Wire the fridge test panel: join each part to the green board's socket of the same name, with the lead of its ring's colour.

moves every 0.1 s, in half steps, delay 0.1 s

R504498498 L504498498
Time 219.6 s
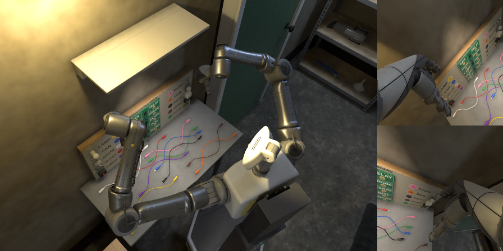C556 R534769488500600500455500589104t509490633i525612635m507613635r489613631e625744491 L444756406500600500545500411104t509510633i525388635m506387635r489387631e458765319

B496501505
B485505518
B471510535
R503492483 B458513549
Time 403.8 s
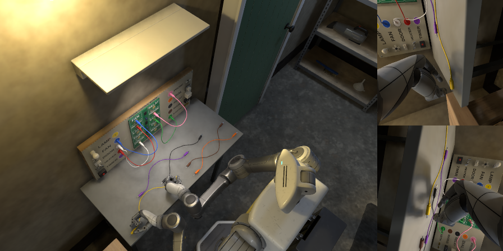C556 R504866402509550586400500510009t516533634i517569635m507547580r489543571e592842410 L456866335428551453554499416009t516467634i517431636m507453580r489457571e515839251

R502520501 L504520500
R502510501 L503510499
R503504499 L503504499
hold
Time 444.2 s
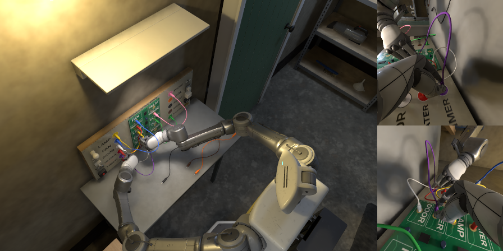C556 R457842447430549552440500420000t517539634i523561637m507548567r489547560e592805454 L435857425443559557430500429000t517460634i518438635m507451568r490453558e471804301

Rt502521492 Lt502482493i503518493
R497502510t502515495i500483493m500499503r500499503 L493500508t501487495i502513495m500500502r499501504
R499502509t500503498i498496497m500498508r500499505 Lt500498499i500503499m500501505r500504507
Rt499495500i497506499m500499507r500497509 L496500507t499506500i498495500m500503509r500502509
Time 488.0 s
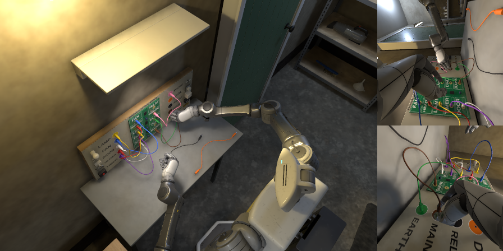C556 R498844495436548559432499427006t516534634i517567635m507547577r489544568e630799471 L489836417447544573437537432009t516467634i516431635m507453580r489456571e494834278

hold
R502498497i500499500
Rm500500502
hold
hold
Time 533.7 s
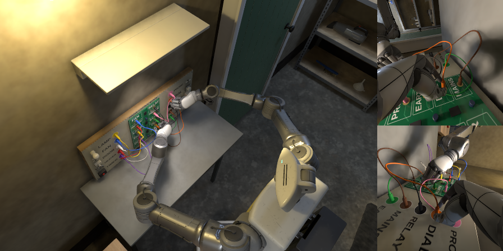C556 R499816495428549549444500417008t516533634i517568635m507547579r489543574e631792473 L478843470445549568422500437008t516467634i516432635m507453580r489457574e477794338

R516484477508518507500
R529482471512522514500t500503500i500497500r500500498 Lr500499500
R537486478516518519500t501505500i501495500
R532494493518510520500 Lr500500499
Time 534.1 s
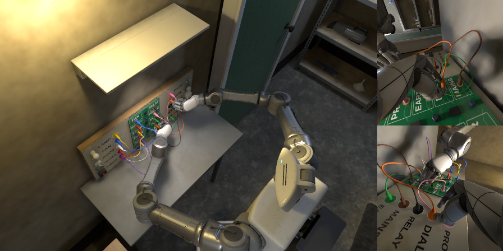C556 R503813492431539561434500425006t516535634i517567636m507547580r489544573e637786475 L478843470445549568422500437008t516467634i517432635m507453580r490456573e477794338

R513498510518502520500t501504500i501495500r500500499
R495504520516500516500t500504500i500495500
R483506525512500514500t500504500i500495500 Lr499500500
R479502520510500511500t500504500i500495500
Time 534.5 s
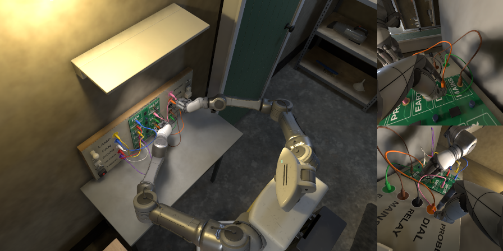C556 R505812495428522566432501426000t517540634i517560636m507547580r489544572e643796472 L478843470445549568422500437008t516467634i517432635m507453580r490456572e477794338

R482500515t501504500i501495500
R484498511t501504500
R484498507t500502499i501496499
R483498501t501507498i501491497m500500498r500500497
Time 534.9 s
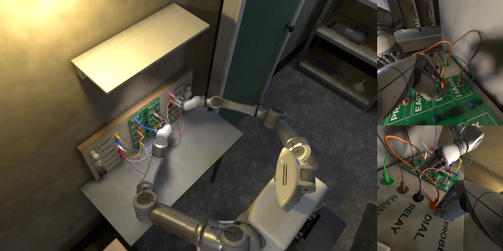C556 R501813499428518567432501426000t517543635i518557636m507547580r489544571e638808467 L478843470445549568422500437008t516467634i517432635m507453580r489456571e477793338

R484496492t501508497i501491497m500500496
R481496484r500500497 Lr501500500
R481498482t501508498m500500497r500500497
R480498479t501508498m500500497r500500497
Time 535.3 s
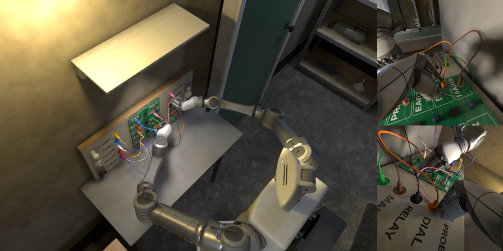C556 R498812498428517567432500426000t517543634i518555636m507547576r489543567e635808467 L478843470445549568422500437008t516467634i517432635m507453580r489457571e477793338

R480498479t501508498m500500497r500501497
R481498477t501508497m500500497r500501498
R483496478500500500500m500501497r500501498
R485496479t500507498i501493498m500500499r500500499
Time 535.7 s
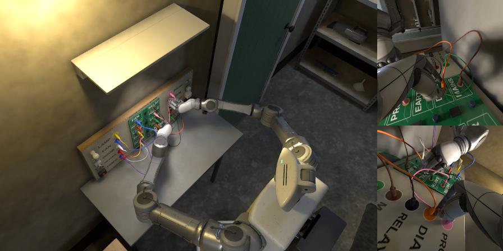C556 R494812494428517567432500427000t517544634i518555635m507547572r489544564e632804468 L478843470445549568422500437008t516467634i517432635m507453580r490457571e477793338

R488496477t500501499i500500499m500500503r500500503
R499498471t499495500i499507500m500500507r500499506 Lr500501501
R510496464t499493500i498512501m500500507r500499506
R526494464498500496500t500502500i500502500m500500506r500499505e505380538
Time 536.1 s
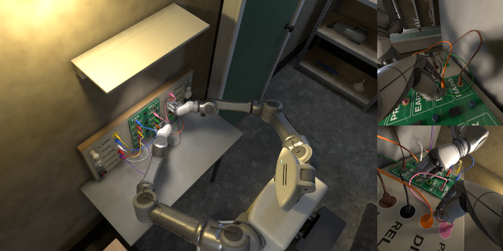C556 R492813489428517567432500427000t517541634i518557636m507547576r489544567e631798471 L478843470445549568422500437008t516467634i517432635m507453580r490457571e477793338

R534490474492500490500t500501500i500502500m500500502r500500503e510382529 Lr499500501
R538490483485500482500t500498500i500502500m500500502
R537490489478500475500t499492500i499508500
R538488495474500473500i499507500 Lr500499500
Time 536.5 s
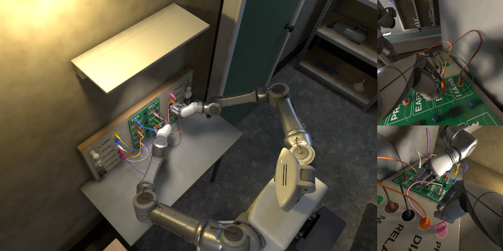C556 R500811485430528566432500427000t517539634i517563636m507547580r489543571e633772477 L478843470445549568422500437008t516467634i517432635m507453580r489457572e477793338

R537488497474498473500
R530490497481498477500
R515494498491500488500
hold
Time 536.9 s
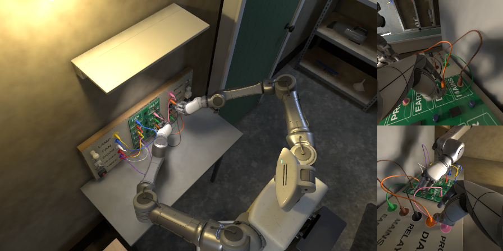C556 R507810485436550559432500427008t516533635i517568636m507547581r489543571e637758478 L478843470445549568422500437008t516467634i517432635m507453580r489457571e477793338

hold
Lr501500501
hold
hold
R498498499510498506500t500498500i500502500
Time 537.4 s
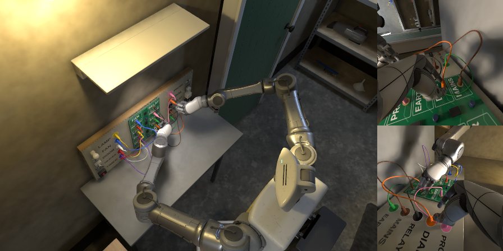C556 R507811485437550559432500427009t516533635i517568636m507547581r489543571e637756478 L478843470445549568422500437008t516467634i517432635m507453580r490457571e477793338

R495502504523498512500
R496504507531498514500
R498504508533496515500
R498504508532496517500 Lr499500500
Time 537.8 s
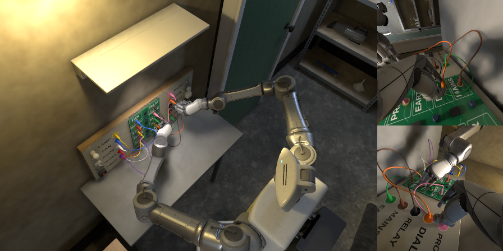C556 R506811487432534565433508426011t515531635i517570636m507547581r489543571e637760478 L478843470445549568422500437008t516467634i517432635m507453580r490457572e477793338

R497504510530496516500e507562497
R495504509530496516500e503560495
R494504506530498516500e502568492
R492504509527498514500e495556492
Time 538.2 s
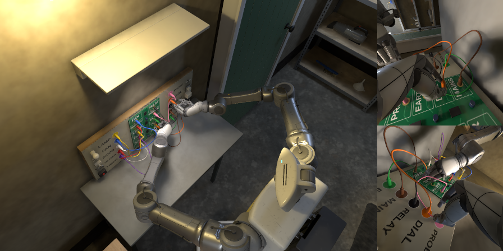C556 R505811490427511568434516427011t515531635i517570636m507547581r489543571e639772478 L478843470445549568422500437008t516467634i517432635m507453580r489457571e477793338

R489502510522496511500
R486500515518498509500
R483498513515498506500
R480500514513496505500
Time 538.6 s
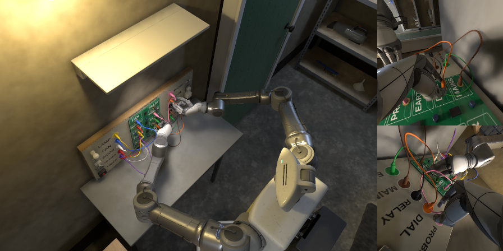C556 R502811494426494567434523429011t515531635i517570636m507547581r489543571e638778477 L478843470445549568422500437008t516467634i517432635m507453580r489457571e477793338

R482498515513496505500 Lr501500501
R489498507
R498498499503500499500
hold
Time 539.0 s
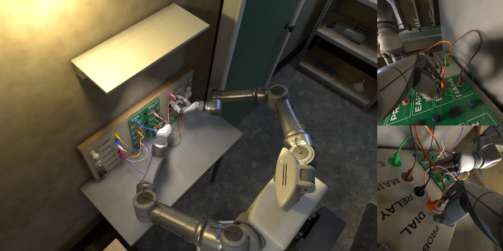C556 R499811497425487565434525429011t515531635i517570636m507547581r489543571e633775477 L478843470445549568422500437008t516467634i517432635m507453580r490457571e477793338

Rt501503500i500497500
Rt501506500i500494500
Rt501506500i500494500
Rt501505500i501493500 Lr499500500
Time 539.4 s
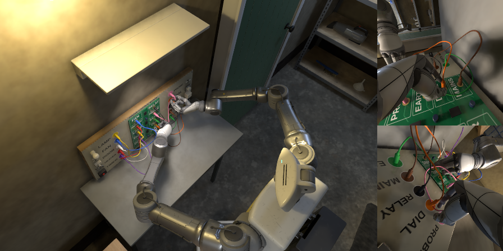C556 R499811497425487565434526429006t516535635i517566636m507547581r489543571e633775477 L478843470445549568422500437008t516467634i517432635m507453580r490457572e477793338

Rt501505500i501494500
Rt501505500i501493500
Rt501505500i501494499
Rt501505500i501494499
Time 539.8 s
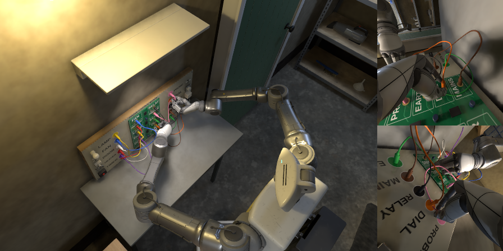C556 R499811497425487565434526429000t517540635i518559636m507547581r489543571e633775477 L478843470445549568422500437008t516467634i517432635m507453580r489457571e477793338

Rt501506500i501493498
Rt501506499
Rt501507499i500497499
Rt501508498i501492498m500500499 Lr501500501
R499498495t501511496i501489496m500500496r500500497
R494498490t501510496i502488496
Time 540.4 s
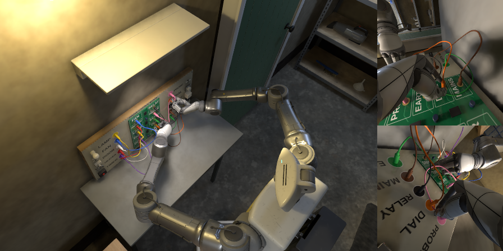C556 R499811497425487565434526429000t517543636i518559637m507547581r489543571e633775477 L478843470445549568422500437008t516467634i517432635m507453580r489457571e477793338

R490498482498500499500t501510496m500500496r500500497
R487498478497502498500t501510497m500500497r500500497
R488498477t501511497m500500497r500500497
R491498476495502497500t501511497m500500497r500500497
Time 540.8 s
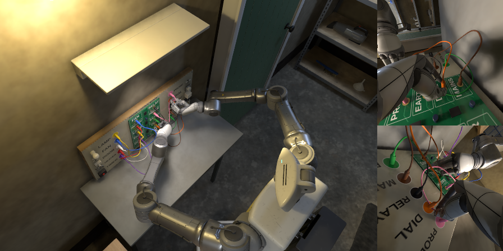C556 R497811494425488565434526429000t517543635i518558636m507547576r489543567e632778477 L478843470445549568422500437008t516467634i517432635m507453580r490457572e477793338

R495496474491502495500t501510497m500500497r500501497 Lr499500500
R505496473484502495500t501510497m500500497e506530494
R513496470480504495500t501510497m500501497r500501498e512522496
R517496468476504493500t501510497r500501498
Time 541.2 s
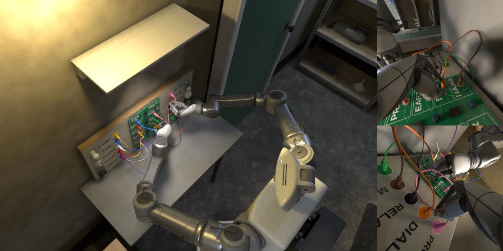C556 R496812490426496567434522428000t517543635i518558636m507547572r489544564e633784475 L478843470445549568422500437008t516467634i517432635m507453580r489457571e477793338

R517496471476504493500t501510497
R512496479483504497500t501506498i501493498m500500501r500500501
Rt499497499i499502499m500499506r500499506
Rt499491499i499509499m500500507r500497507 Lr500499501
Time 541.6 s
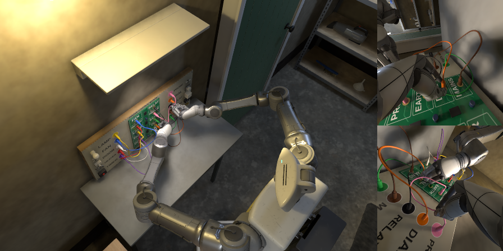C556 R500812485428510569433514427000t517543635i518558636m507548570r489545562e635778477 L478843470445549568422500437008t516467634i517432635m507453580r489457571e477793338

Rt499490499i499511499m500500507r500499507
Rt499491499i499510499m500500502 Lr501499501
Rt499496500i499505500m500500502
Rt500499500i500501500m500500502r500500501
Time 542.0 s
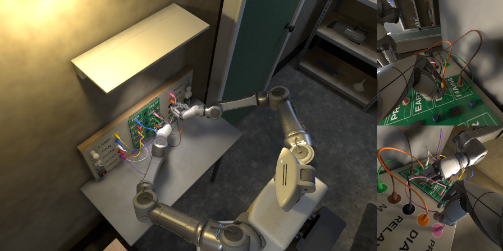C556 R500812485428510569433513427008t516533634i517567635m507548578r489543570e635778477 L478843470445549568422500437008t516467634i517432635m507453580r489456571e477793338

R500496496498500499500
R504494493490500494500t500501500 Lr500501500
R510490492481502489500
R514486492476502486500
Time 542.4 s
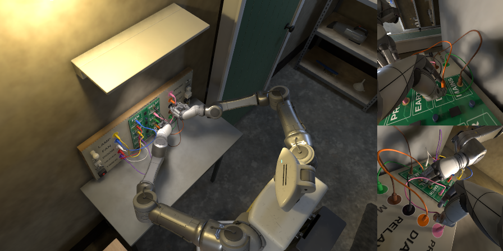C556 R500812485428514568433512427010t515532634i517569635m507547580r489543571e635776477 L478843470445549568422500437008t516467634i517432635m507453580r490456571e477793338

R514488492474502485500 Lr499500500
R514490492474502485500
R514488492474502485500t500501500
R514488492474502485500 Lr500500501
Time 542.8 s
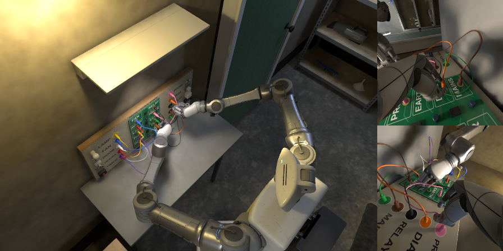C556 R503811484432534565433506426010t515532634i517569635m507548580r489543571e636764478 L478843470445549568422500437008t516467634i517432635m507453580r489457571e477793338

R513488494476502486500
R508492495485502491500
hold
hold
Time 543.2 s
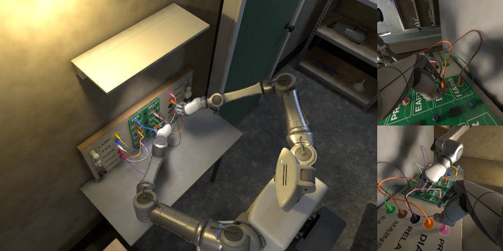C556 R506810483437551559432500427009t516533634i517569635m507548580r489543571e636755478 L478843470445549568422500437008t516467634i517432635m507453580r489457571e477793338

hold
R496510511501500503500
R492522525504498505500t500504499i500498499
R492530533504500505500t500501500i499501500
